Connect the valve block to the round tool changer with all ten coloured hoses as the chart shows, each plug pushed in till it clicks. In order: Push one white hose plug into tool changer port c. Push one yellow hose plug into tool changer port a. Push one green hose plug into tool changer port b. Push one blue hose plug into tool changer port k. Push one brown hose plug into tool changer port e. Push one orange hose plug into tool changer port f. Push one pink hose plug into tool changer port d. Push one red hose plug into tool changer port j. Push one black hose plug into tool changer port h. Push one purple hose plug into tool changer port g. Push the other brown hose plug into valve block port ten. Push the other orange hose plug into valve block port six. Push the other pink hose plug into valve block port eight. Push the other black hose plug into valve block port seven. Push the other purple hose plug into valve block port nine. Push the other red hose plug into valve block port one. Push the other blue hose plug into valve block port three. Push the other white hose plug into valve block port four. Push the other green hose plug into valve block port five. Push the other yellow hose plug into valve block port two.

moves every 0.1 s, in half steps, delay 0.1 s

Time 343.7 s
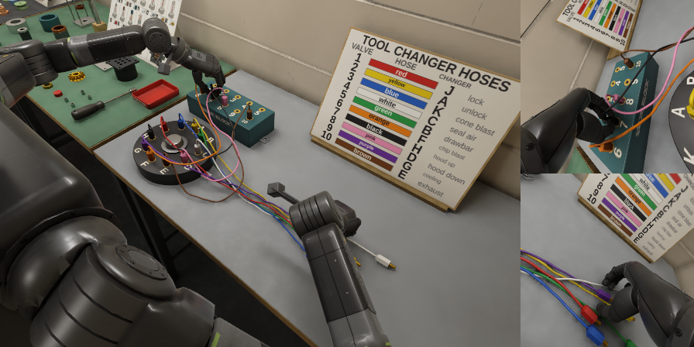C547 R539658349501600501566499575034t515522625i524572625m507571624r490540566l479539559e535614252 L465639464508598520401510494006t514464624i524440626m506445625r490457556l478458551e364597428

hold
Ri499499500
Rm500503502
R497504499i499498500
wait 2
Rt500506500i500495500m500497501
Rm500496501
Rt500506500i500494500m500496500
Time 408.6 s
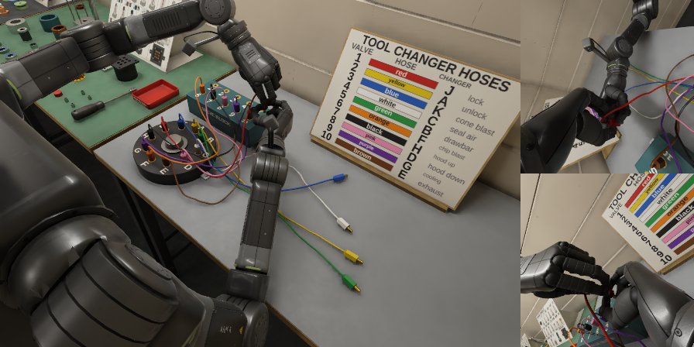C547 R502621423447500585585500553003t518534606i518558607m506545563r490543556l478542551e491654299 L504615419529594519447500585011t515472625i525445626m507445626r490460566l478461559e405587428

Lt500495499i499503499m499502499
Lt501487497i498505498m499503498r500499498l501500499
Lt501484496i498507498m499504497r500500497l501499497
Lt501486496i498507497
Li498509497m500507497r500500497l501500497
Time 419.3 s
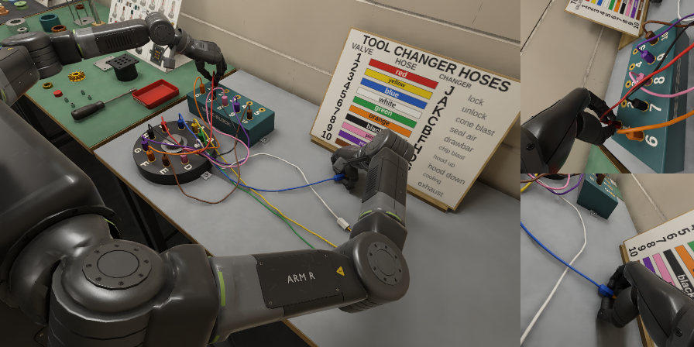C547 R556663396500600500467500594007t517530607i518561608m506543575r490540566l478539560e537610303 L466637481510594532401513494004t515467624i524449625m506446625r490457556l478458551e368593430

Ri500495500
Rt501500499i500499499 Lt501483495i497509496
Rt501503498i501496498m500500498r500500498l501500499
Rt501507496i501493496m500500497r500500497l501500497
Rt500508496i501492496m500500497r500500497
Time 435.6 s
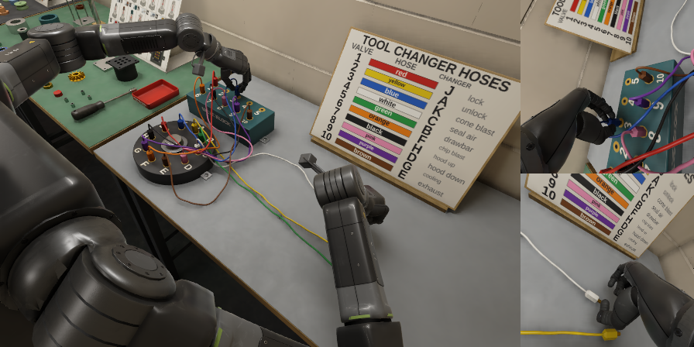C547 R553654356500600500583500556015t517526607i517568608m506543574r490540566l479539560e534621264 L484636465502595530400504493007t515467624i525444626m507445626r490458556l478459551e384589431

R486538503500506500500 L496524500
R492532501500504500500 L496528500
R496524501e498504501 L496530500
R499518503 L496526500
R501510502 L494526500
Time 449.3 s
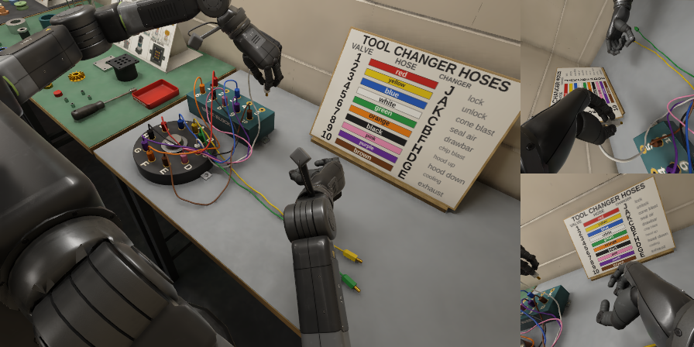C547 R529632370468559574590495544015t517526606i517568607m507543574r490540566l479539559e525626248 L504611434518594530416498555008t515467624i524445625m507443625r490457556l478458551e400579429

R526514429462494481500t500501500i500497499r500501500l500501500 L478508548502458499500
R523514428462494481500t500499501i500501501r500500501l500500501 L478506548502458499500
R524514430462494481500 L479506549502460499500
R524516430464494480500 L478506548502460499500e488486503
R524516430462494481500 L479506549501460502500
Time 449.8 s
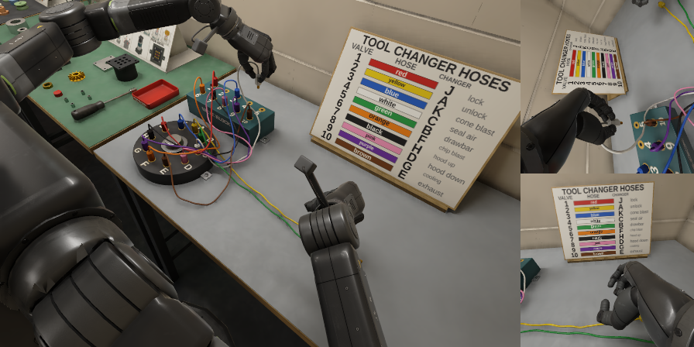C547 R536636354475582552587495549015t517526606i517568608m507543574r490540566l479539560e531605237 L499614445508593535404498526008t515467624i524445625m507443625r490457556l478458551e396577430

R523516428462494481500 L477508550501460502500
R524516430462494481500 L478520543502464499500
R524516430465494482500 L483538533502470499500t501486496m499507497
R522518431462494481500 L487556520502480499500
R522518431462494481500 L492566507
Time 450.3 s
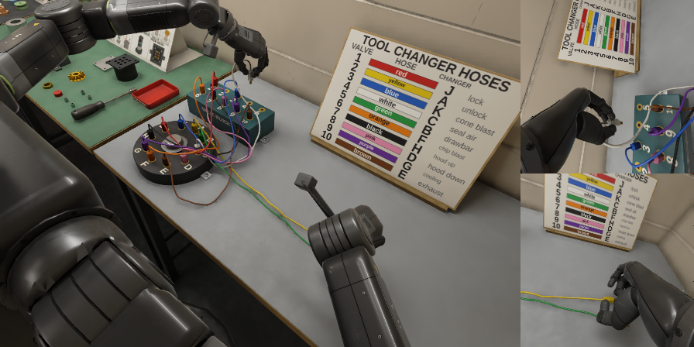C547 R543642333490597520584498555015t517526606i517568608m507543574r490540566l479539560e532587231 L494621456496593537400498495008t516467624i524445625m506443625r490457556l478458551e394579431

R520524438467494483500 L496560500500498500500
R518534448473496485500 L497546497
R509540464481498490500 L497526499
R503536481 L497510499
R500524494 L497502499
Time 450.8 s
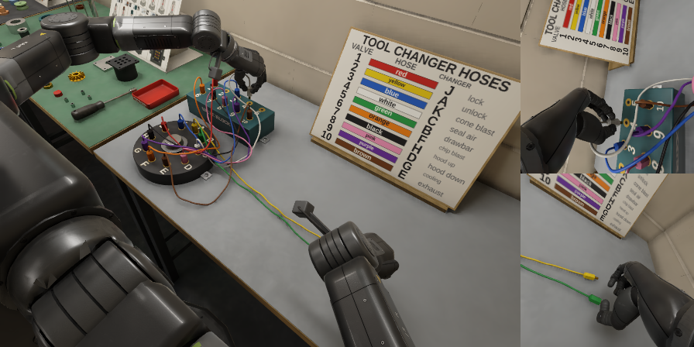C547 R547650322499600500582501557015t517526606i517568608m507543574r490540566l479539560e531583230 L494631456496593537400498494008t516467624i524445625m506442626r490457556l478458551e394584431

hold
R496500501
hold
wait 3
R496496501 L496498501
L495498504
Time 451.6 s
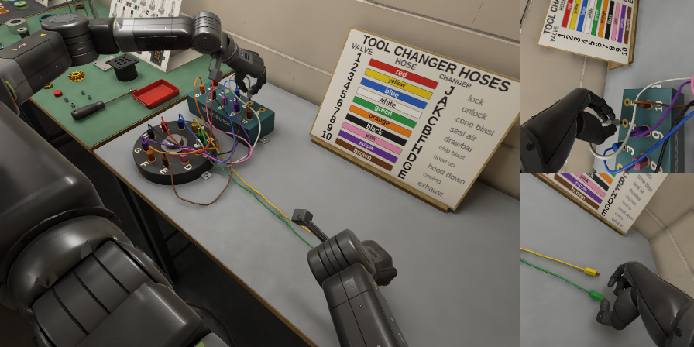C547 R547652322499600500582501557015t517526606i517568608m507543574r490540566l479539560e531584230 L494631456496593537400498494008t516467624i524445625m506442626r490457556l478458551e394584431

hold
R498498501
L497498499
hold
L497500499499500498500
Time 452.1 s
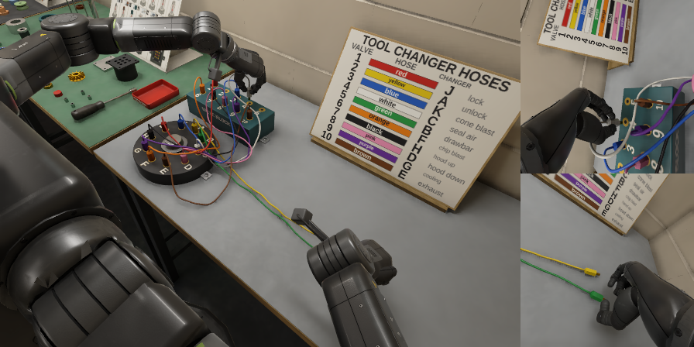C547 R547652322499600500582501557015t517526606i517568608m507543574r490540566l479539560e531585230 L494631456496593537400498494008t516467624i524445625m506442626r490457556l478458551e394584431

L496502500500500496500
L494506500499500492500e482502503
L492508501497500486500
L490508502497500486500
L494508500498500490500
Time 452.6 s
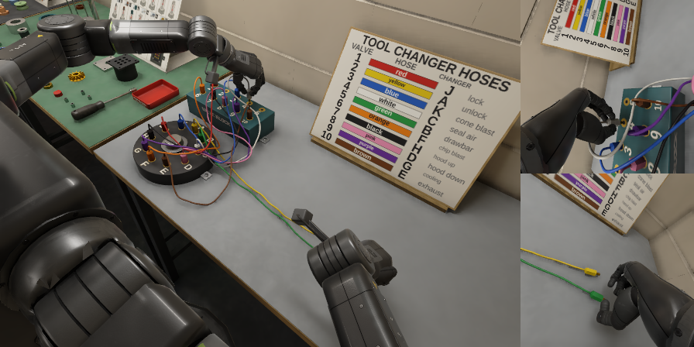C547 R547652322499600500582501557015t517526606i517568608m507543574r490540566l479539560e531585230 L493634456503594535400506494008t516467624i524445625m506442626r490457556l478458551e390586431

L497506503
L501508502
L499508503
L498510501
L497510499
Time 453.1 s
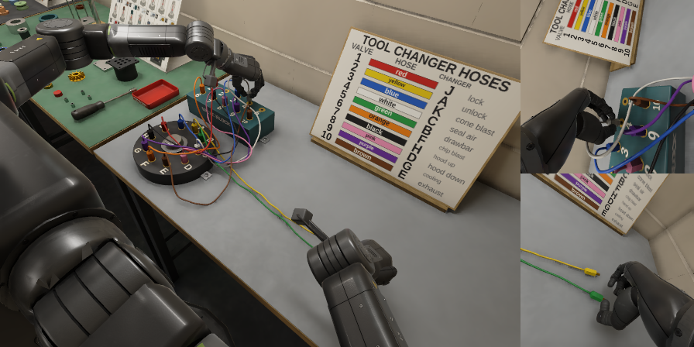C547 R547652322499600500582501557015t517526606i517568608m507543574r490540566l479539560e531585230 L493635456504594535400507494008t516467624i524445625m506442626r490457556l478458551e389587431

Li498505498
Lt501485495i498506497m500508496
Lt501483494i498507497m500509496
Lt501482494m500510496
R498498501499498498500
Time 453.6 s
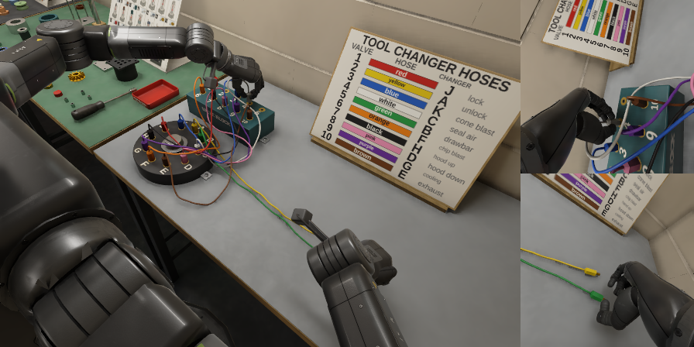C547 R547652322499600500582501557015t517526606i517568608m507543574r490540566l479539560e531585230 L493636456504594535400507494007t516466624i524445625m506442626r490457556l478458551e389587431

R498506501499496498500 L496504501
R500516500500494500500 L496510501
R502532499500490500500 L496514501
R504540499500486500500 L496520501
R502540499499488498500 L497526503
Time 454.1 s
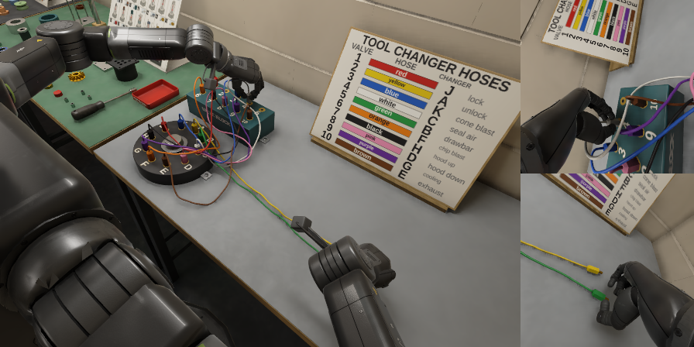C547 R548659321500600500577500564015t517526606i517568608m507543574r490540566l479539560e531586230 L493637456505593535400508494007t515466624i524445625m506442626r490457556l478458551e389588431

R500530500 L497530503
R499522503 L495532504
R499518503500500500500 L494528502
hold
hold
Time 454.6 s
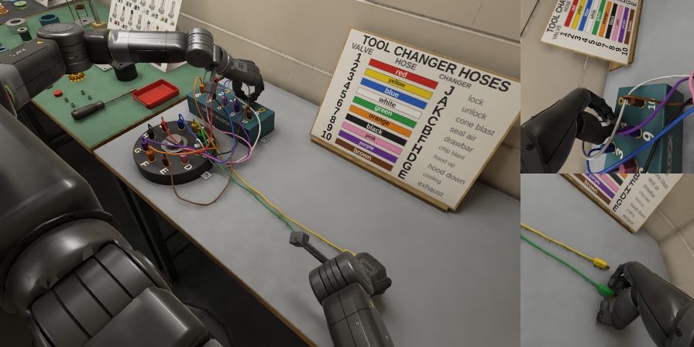C547 R548663321500600500576500565015t517526606i517568608m507543574r490540566l479539560e531590230 L493638456506593536401508494007t515466624i524445625m506442626r490457556l478458551e389589431

L495522504
L495518504
L495512504
L495510504
L495510504
hold
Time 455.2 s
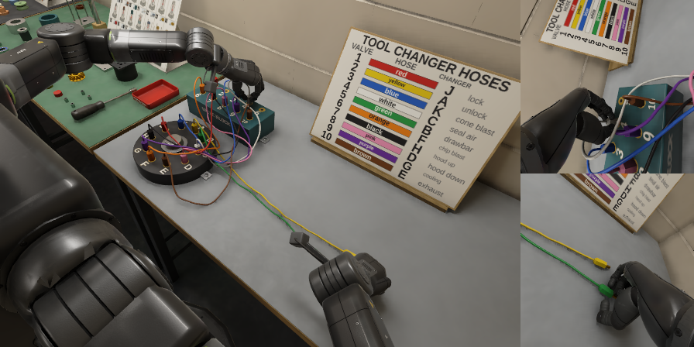C547 R548663321500600500576500565015t517526606i517568608m507543574r490540566l479539560e531590230 L493638456505593535400508494007t515466624i524445625m506442626r490457556l478458551e389589431

Ri499501500 L494510502
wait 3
R499500503
hold
R499500503
hold
hold
Rt501505500i501496501 L495498504
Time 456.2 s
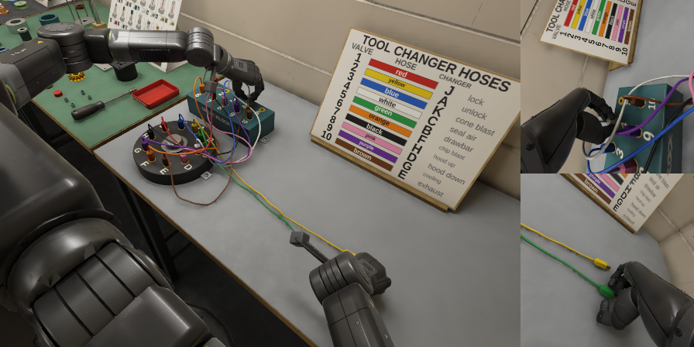C547 R548663322500600500576500565015t517525606i517568607m507543574r490540566l479539560e531590230 L493638456505593535400508494007t515465624i524445625m506442626r490457556l478458551e389589431

L494490502
Ri501495501 L494488502
Rt500502500i500495500 L496490501
Ri500495500
Rt500502500i500495500
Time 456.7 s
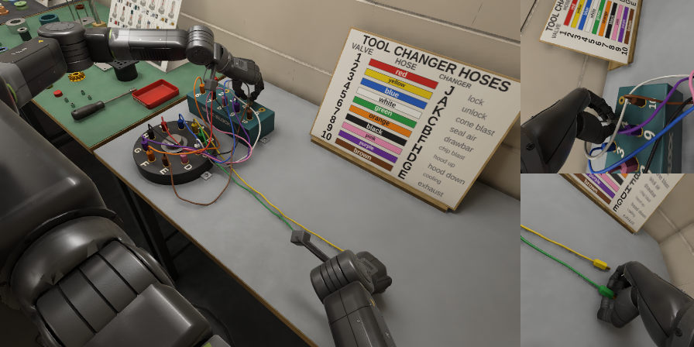C547 R548663322500600500576500565007t518531607i518561608m507543574r490540566l479539560e531590230 L493638456504594535400506494007t516465624i524444625m506442627r490457556l478458551e389588431

Rt500498500i500499500
Rt500502498i500497498m500500499r500500499l500500499
Rt501506497i501495497m500500497r500500497l500500497
R497500499t501509496i501493496l501500497
Rm500500497r500500497
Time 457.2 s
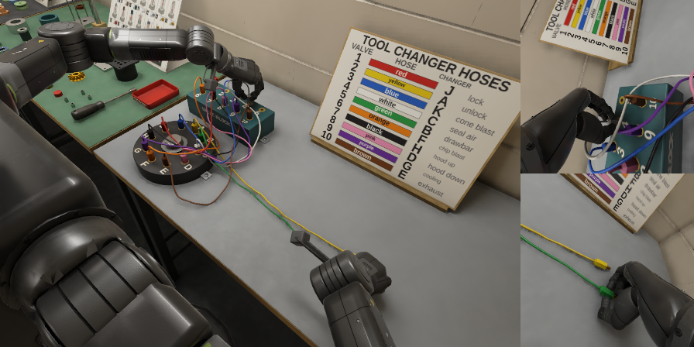C547 R548664322500600500576500565004t518532606i518559606m507543572r490540564l479539557e531590230 L493638456504594535400507494007t516465624i524444625m506442627r490457556l478458551e389588431

Rt500508497i501492498m500500497r500500497l501501497
Rm500500497
Rm500500497r500500497l500500498
Rt501508496m500500497r500500497l500500498
R496494500 L497494499t500492498i499504499m500505498
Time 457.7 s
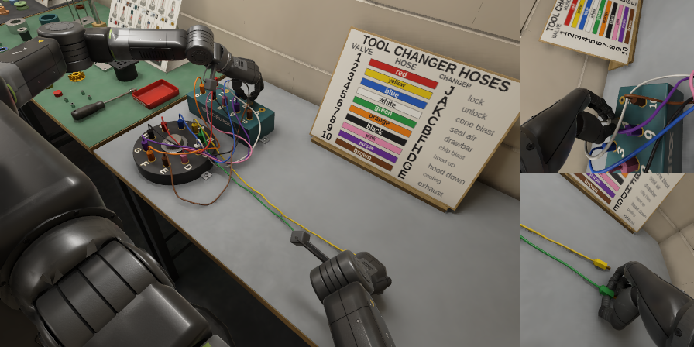C547 R548663322500600500576500565003t518533606i518559607m507543567r491540560l479540554e531590230 L493638457504594535400507494007t517465624i524444625m507442627r490457556l478458551e389588431

R496486501m500500497r500501497l500501498 L497498499t499500500i500501500m500501500
R493476505 L497500499t500501500i500499500m500499500
R488466509 L496502500t500501500i500498500m500498500
R480456521503500501500i502492496m500501498r499501499l500501499 Lt500501499i500497499m500498499
R471444535503500503500 Lt500502499m500497499
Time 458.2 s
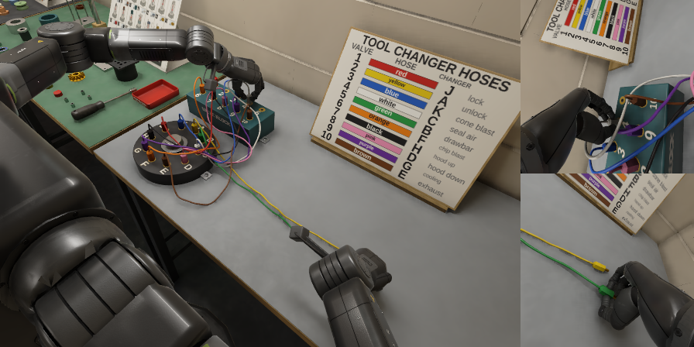C547 R546658324500600500576500565003t518533606i518558607m507544564r490541557l479541552e531589231 L493637457504594535400507494012t517468624i524442625m507439627r490457556l478458551e389589431

R464444555512500508500t501509496i502491496r499501499l500501499 Lt499508500i500490500m500491499r500502503l501502502
R461454569521502515500 Lt499506500i500489500m500492499r500503504l500501503
R461464580529502523500 L497494499i499493500m500496499r500502506l501502506
R462470582531502524500 L497482499i499499500r500500504l500501504
R464470583534502525500e500560537 L498462501r500500503
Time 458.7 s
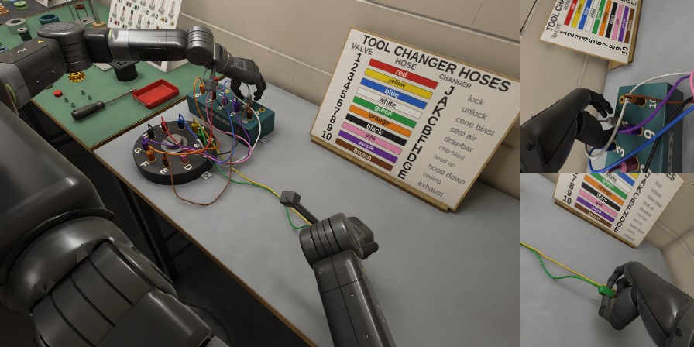C547 R537647341487598518577499564003t518534606i520558608m507544563r490542556l478542551e532604238 L493637456504594535400507494027t516474624i524432625m507431625r490460562l479460556e389588431

R464472581534504525500e497558540 L498442501m500501500r500500502l500500502
R464472581536504525500 L498430494500506500500r500500502
R462474582533504523500 L494428485500514500500r500500502
R464474581533504523500 L490438476501524502500r500500502l500500501
R462472582534502525500 L487450468501534502500e484478502
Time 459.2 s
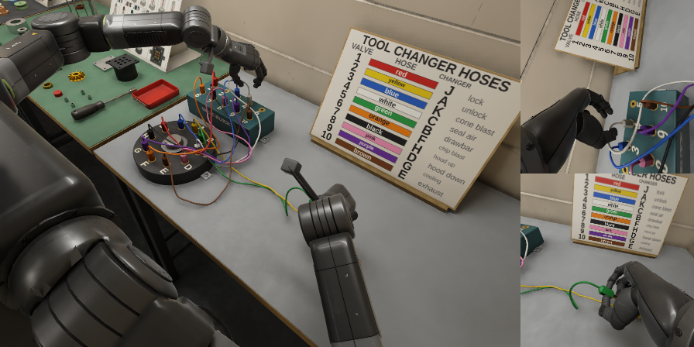C547 R528641362469584544579498561003t518534606i520558608m507544563r490542556l478542551e530620249 L492622454507593535400506502026t516474624i523433625m507432625r490460565l478460558e387582432

R462474582536502525500 L488460464501540502500l500500501e484482502
R462474582535504523500 L487462462501542502500
R460474583534504525500 L487462462501542502500l501501501
R462472582534504525500 L487462462501540502500
R462476582533502523500 L489464461501540504500
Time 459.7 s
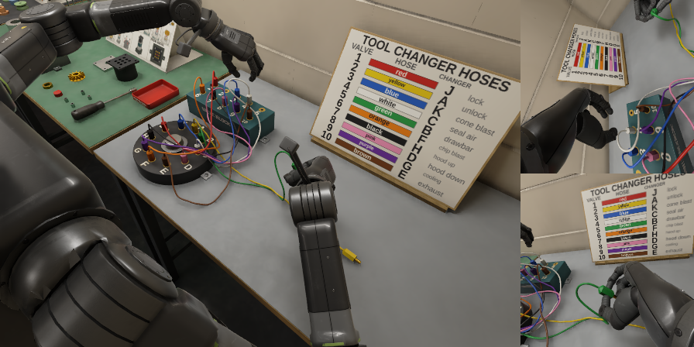C547 R519633384454560566581498558003t518534606i520558608m507544563r490542556l478542551e523636264 L490613445517593532407505536026t516474624i523433625m507432625r490460566l479461560e384579432

R462478582533504523500 L489462461501542504500
R462476582533504523500 L489462461501542504500
R461476580534504525500 L487462462501540502500
R461476580534504525500 L487464462501540502500
R460478583534504525500e435534573 L490462463499542503500
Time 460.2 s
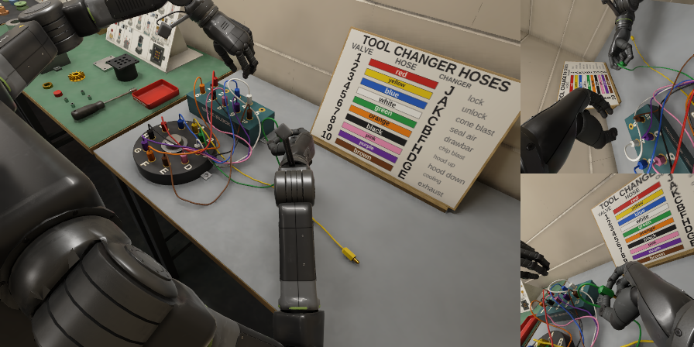C547 R510628403447532579583499556003t518534606i520558608m507544563r490542556l478542551e509648282 L488605437524593527423502563026t516474624i523433625m507432625r490460566l479461560e385578432

R463478579532504522500 L496466458500542504500
R468480571529504519500 L507472448501538504500
R474484553522502517500 L525486438501530504500e543490494
R482486535516502513500 L543502435501518502500e546492492
R491490516 L548512447
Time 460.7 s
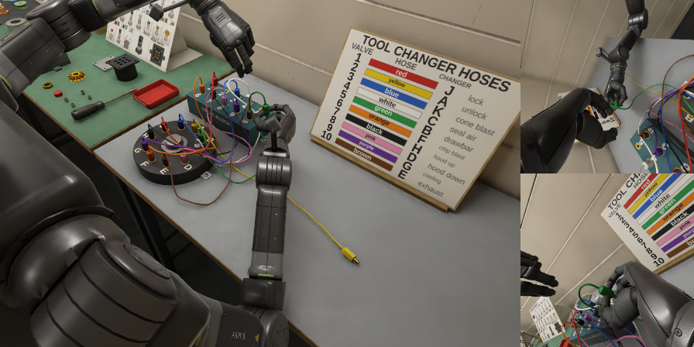C547 R502622422446502584584500554003t518534606i520558608m507544563r490542556l478542551e497652296 L491599424529594519446500584026t516474624i523433625m507432625r490460566l479461560e394575431

R498496505 L538514461
L521506477
R499498498
hold
hold
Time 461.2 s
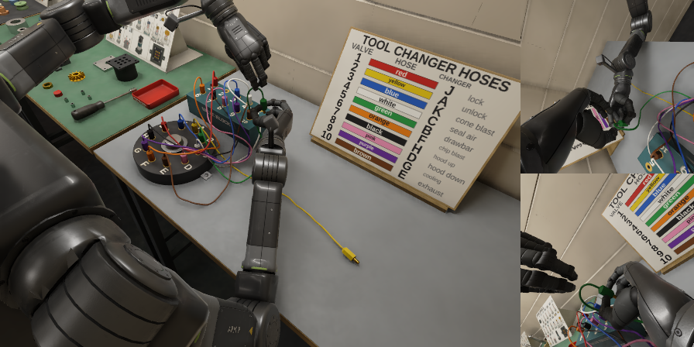C547 R502622423446501584584500554003t518534606i520558608m507544563r490542556l478542551e496653297 L497602418529594519447500584026t516474624i523433625m507432625r490460566l479461560e399576430

hold
R499498498
Rt503508496m500501500r500501499
R500498496 L501498497
hold
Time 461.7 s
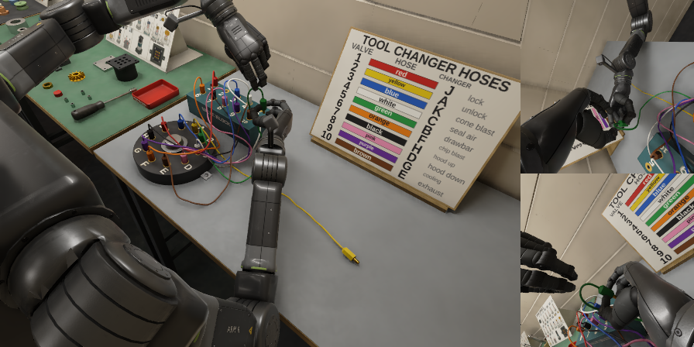C547 R502622423446501584584500554003t519534606i520558608m507545563r490543556l478542551e496653297 L497602418529594518446500584026t516474624i523433625m507432625r490460566l479461560e399576430

L500498496
R499496498503500501500
hold
R499498498
hold
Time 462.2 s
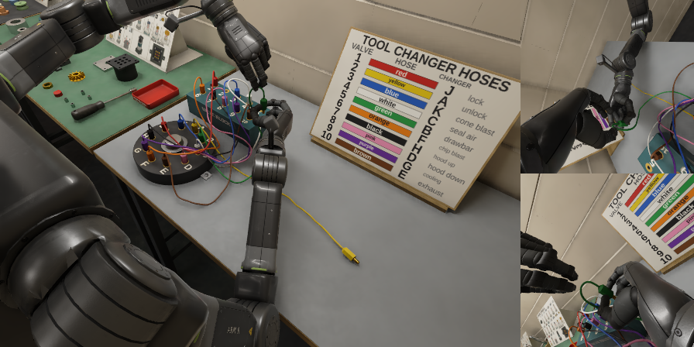C547 R502621422446500584584500554003t520533606i520558608m507545563r490543556l478542551e496653297 L497602418529594518446500584026t516474624i523433625m507432625r490460566l479461560e399576430

hold
L504506499
L509514496
L517528495
L522534496
L521536498
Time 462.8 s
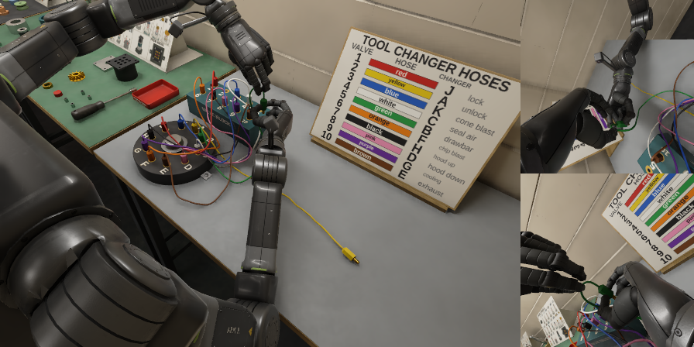C547 R502622422446500584584500554003t520533606i520558608m507545563r490543556l478542551e496653297 L500608418529594518446500584026t516474624i523433625m507432625r490460566l479461560e401578429

L514530499
L509528501t499500501
Rt500508497i501491495 L508526503t499499501
L508524503
L506520500
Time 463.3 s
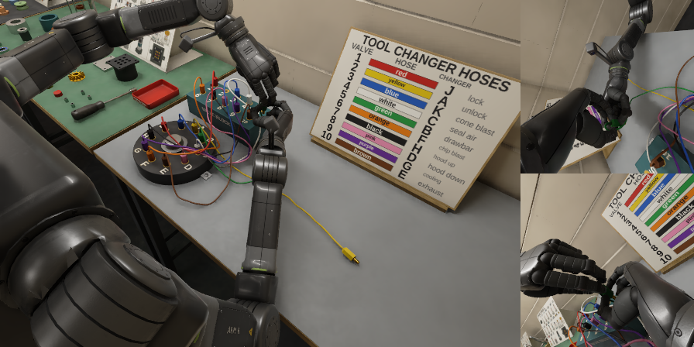C547 R502622422446500584584500554003t519533606i519558607m507545563r490543556l478542551e496653297 L503614419529594518446500584028t514475625i523433625m507432625r490460566l479461560e403582428

L502510499
Rt500510495 Lt500498499
hold
Lt501494499i500502500m500503500
Li500504500m500505500
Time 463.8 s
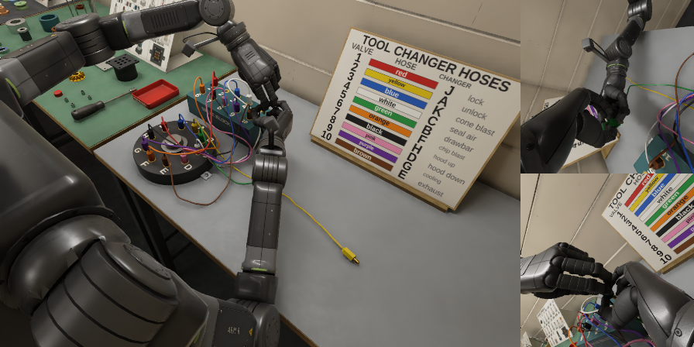C547 R502621422446500584584500554003t519534606i519558607m507545563r490543556l478542551e496653297 L503616419529594519446500584023t515472624i523434625m507434625r490460566l479461560e403583428

Li500504500m500505500
Lt500496500i500505500m500505500
Li500505500m500505500
Lt500496500i500505500m500505500
Lt501495500i500505500m500505500
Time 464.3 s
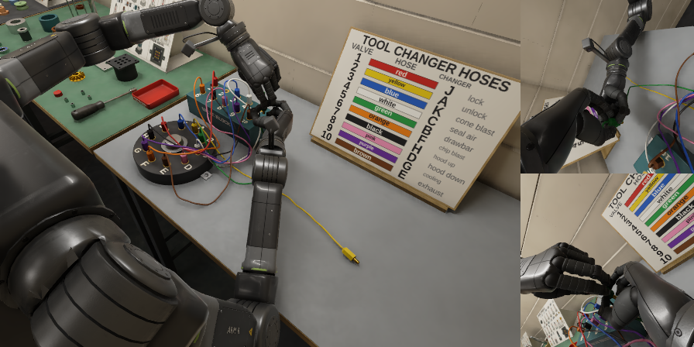C547 R502621422446500584584500554003t519534606i519558607m507545563r490543556l478542551e496653297 L503616419529594519446500584013t514469625i524441625m507442626r490460566l479461560e403583428

Lt501494500i500505500m500505500
Lt501493500i500505500m500500499
Lt501491498i499504499m499504498l500500499
Lt502483495i498508497m499509497r500500497l500500498
Lt502478492i498510496m499512496l501500497
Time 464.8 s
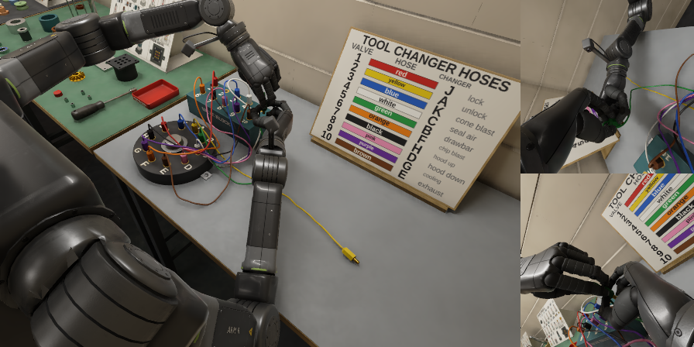C547 R502622422446500584584500554003t518534606i519558607m507545563r490543556l478542551e496653297 L503616419529594519446500584008t514467625i524444626m506445626r490460564l479461558e403583428

Lt502484495i499508497m500508497r500500497
Lr500500497l501499497
Lt502484495r500500497
L499498498r500500497l500500498
Lr500500497l500500498
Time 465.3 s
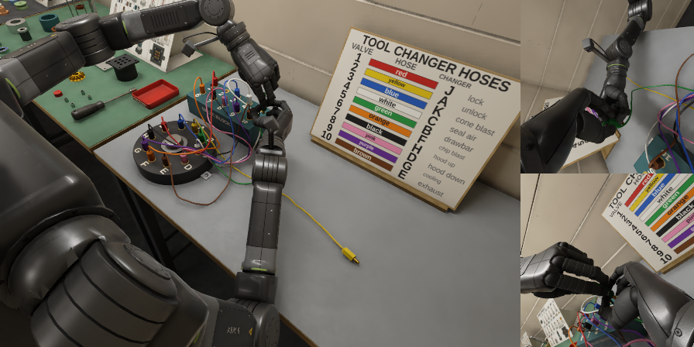C547 R502622422446500584584500554003t518534606i519558607m507545563r490543556l478542551e496653297 L503616419529594518446500584008t514467625i524444626m507445626r491460559l479461554e403583428

hold
Rt500505498i500495498 Lr500499497l500499498
Rt499500500i500499500
Rt500499500i500501500
Rt500498500i500501500 Lr499499499l500499499
Rt500497500i500502499
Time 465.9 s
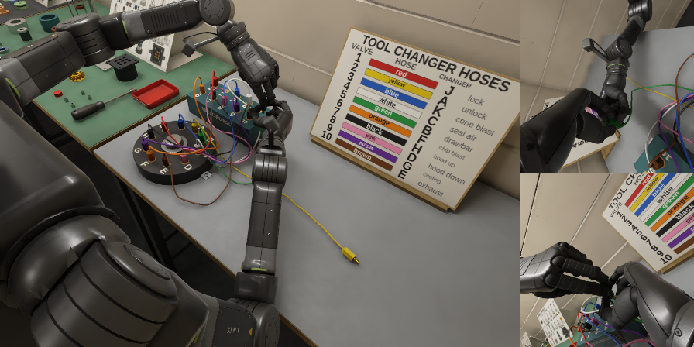C547 R502621422446500584584500554006t518532607i519560608m507545563r490543556l478542551e496653297 L503616419529594519446500584008t514467625i524444626m507445626r490459557l479459552e404583428

Rt500497501i500502500
Rt499492500i499509499m500499504r500499504l500499503 Lr500498499l500499499
Rt499491500i498512500m500498507
Rt499493500m500498507r500498507l501498506
Rt499497499m500500506r500499504l500499503 Lt502483494i498508497m499508496
